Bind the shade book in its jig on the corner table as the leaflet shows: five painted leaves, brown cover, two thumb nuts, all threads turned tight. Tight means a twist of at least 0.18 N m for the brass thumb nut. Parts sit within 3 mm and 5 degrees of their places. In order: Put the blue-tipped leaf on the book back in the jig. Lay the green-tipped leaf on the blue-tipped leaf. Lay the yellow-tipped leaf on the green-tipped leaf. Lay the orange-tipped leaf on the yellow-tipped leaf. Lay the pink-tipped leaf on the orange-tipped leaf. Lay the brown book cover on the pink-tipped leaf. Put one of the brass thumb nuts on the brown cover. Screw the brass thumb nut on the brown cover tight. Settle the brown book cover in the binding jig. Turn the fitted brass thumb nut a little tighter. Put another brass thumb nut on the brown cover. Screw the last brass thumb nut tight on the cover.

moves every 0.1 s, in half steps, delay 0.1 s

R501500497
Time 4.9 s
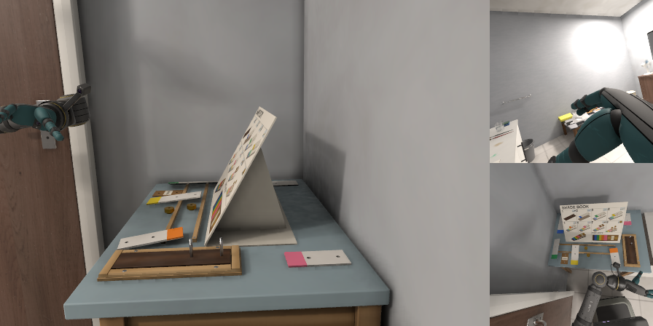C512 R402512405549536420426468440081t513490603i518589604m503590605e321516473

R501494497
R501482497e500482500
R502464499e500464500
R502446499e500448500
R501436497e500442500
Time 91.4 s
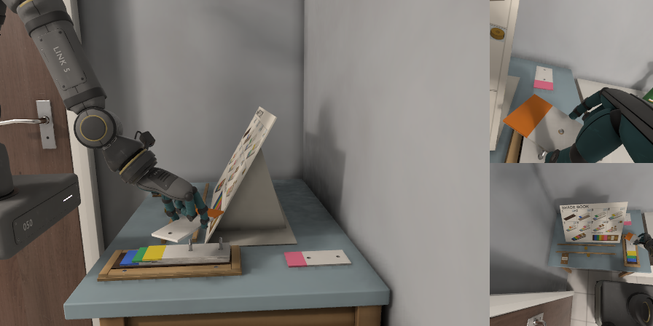C512 R472553399516592536591501459034t513507605i513569606m505538552e401443398

R506500493502450499500
R503500497499450498500
R504500499499450498500
R503500501500448500500
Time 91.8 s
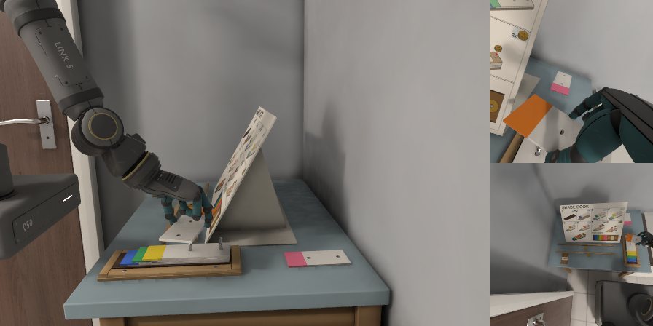C512 R472553398506592539599500486034t513507605i513569606m505538552e403445390

R501500504500448500500e521516483
R501500504500448500500
R500502504498450501500
R501500504498450501500
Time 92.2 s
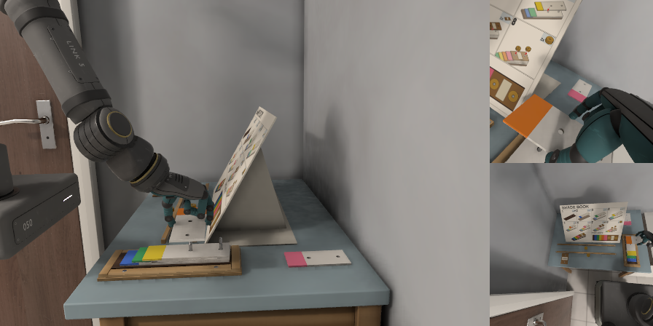C512 R472553399494592539599500516034t513507605i513569606m505538552e406448387

R500500506498450501500t500522497
R501500508500450500500
R502502510499450498500
R502502512499450498500
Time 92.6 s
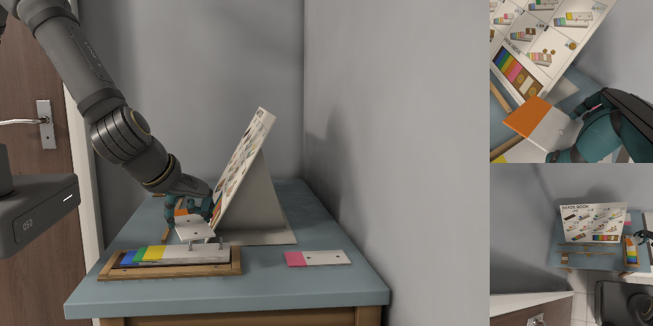C512 R472554400483592535590500544034t512507605i513569606m505538552e411451386

R501502513497450499500
R501500515497452499500
R501502515497452499500
R502502516499450496500
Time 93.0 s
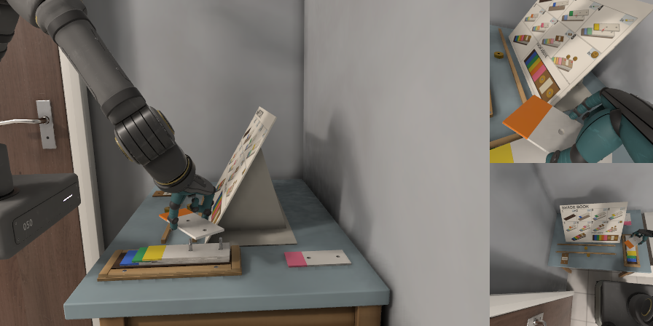C512 R472554402475593528574500567034t512507605i513569606m505538552e415455387

R502502516499450496500
R503504518499450498500
R503504520497450499500
R505506519497452499500
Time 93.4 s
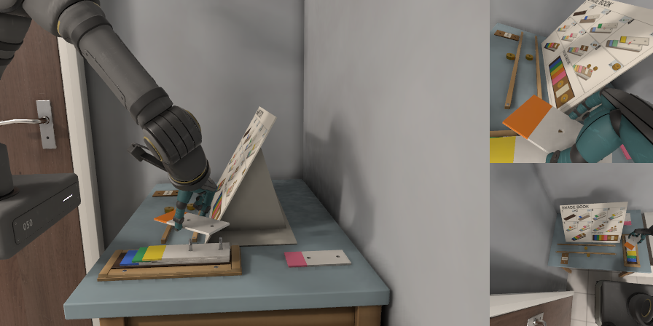C512 R472555405470593519551500586034t512507605i513569606m505538552e420459388

R506506521499452498500
R507508523500452500500e528534506
R507510525500450500500
R509510524500450500500
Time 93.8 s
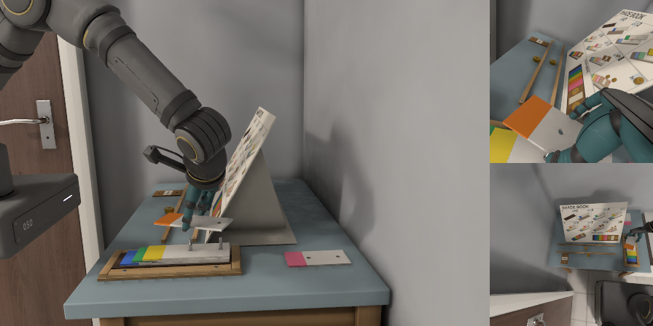C512 R473556408466594509525500597034t512507605i513569606m505538552e425464389

R507512525500452500500
R507510523500458500500e525532533
R505508518500468500500e522526536
R504504511499480498500t502523497e515516528
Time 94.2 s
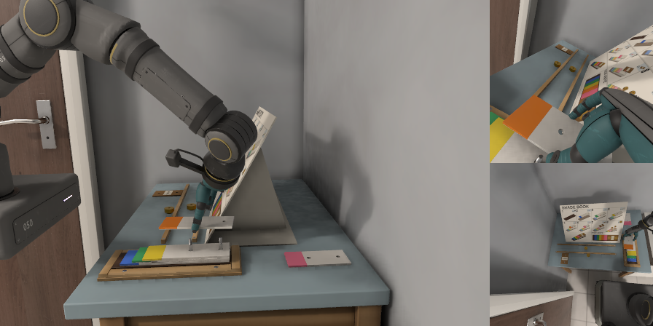C512 R474558412465594500500500600034t512507605i513569606m505538552e430470394

Re506506515
hold
hold
hold
hold
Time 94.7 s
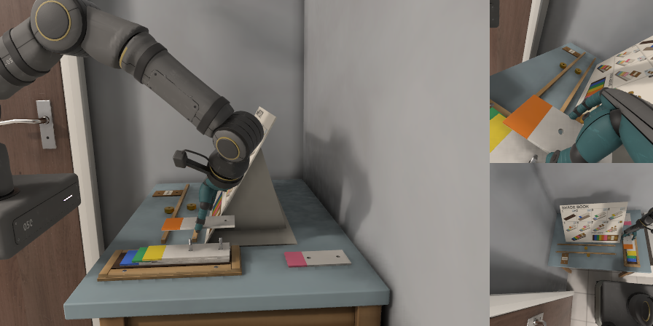C512 R474558413466594498496500600034t512507605i513569606m505538552e430471396

hold
R497498499
hold
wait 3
R493502477503500501500
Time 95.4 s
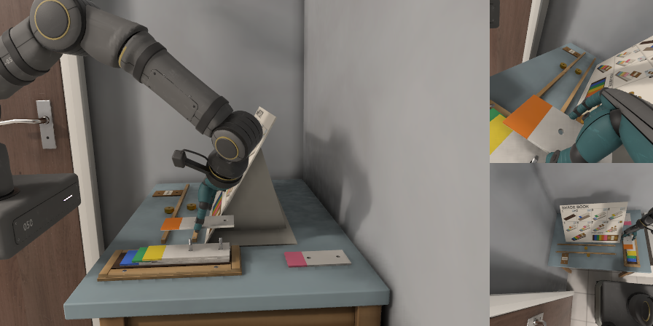C512 R474558413466594498496500600034t512507605i513569606m505538552e430471396

R488504457504500500500
R485510450
R490512461504500499500
R493516477
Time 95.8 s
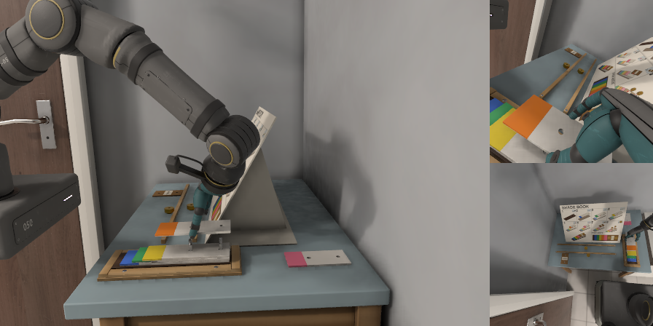C512 R472559406466594500496498600034t512507605i513569606m505538552e430471393

R498518490
R499518496
R500516500
R500514500
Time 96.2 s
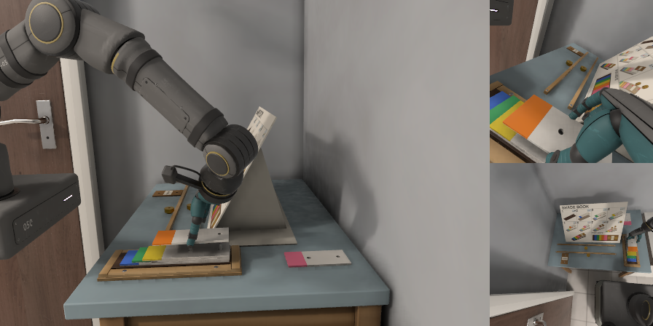C512 R472562405466594501496498600034t512507605i513569606m505538552e431473392

R500514500
R500510500
hold
hold
